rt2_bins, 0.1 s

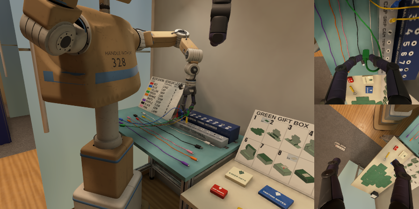R 418 -398 1372, 0 0 -100, 0 100 0, 126, tips 0 -74 146, 0 74 147. L 325 336 1013, 0 -1 -100, 59 81 -1, 12, tips 0 13 146, 0 -16 147. Base. Camera 413 -678 1352, -25 92 -29, 96 27 3

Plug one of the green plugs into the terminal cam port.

0 128 128 128 128 128 128 0 128 128 128 128 128 128 131 145 127 116 116 110 255 128 126 126 128 131 125 128 128 128
